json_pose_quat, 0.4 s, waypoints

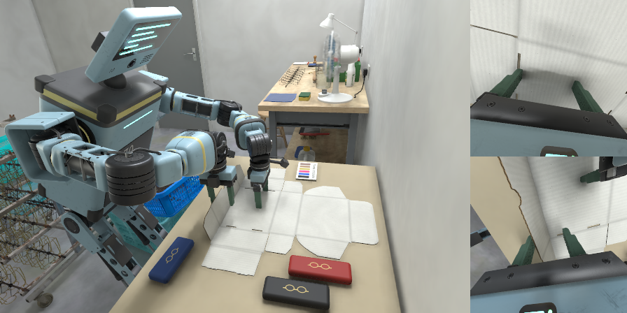R 450 -63 895, 6 -1 -100, 100 -4 6, 55. L 555 68 835, 2 0 -100, -2 -100 0, 99. Base. Camera 756 -800 1452, -28 85 -45, 96 28 -8
{"right": {"position": [0.450, -0.063, 0.895], "rotation": [0.023, 0.720, 0.693, 0.018], "gripper": 0.055}, "left": {"position": [0.555, 0.068, 0.835], "rotation": [0.000, -1.000, 0.010, -0.008], "gripper": 0.099}, "base": [0.000, 0.000, 0.000]}

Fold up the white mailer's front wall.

{"right": {"position": [0.507, -0.065, 0.879], "rotation": [0.028, 0.722, 0.691, 0.021], "gripper": 0.050}, "left": {"position": [0.550, 0.070, 0.817], "rotation": [0.004, -1.000, 0.012, 0.001], "gripper": 0.100}}
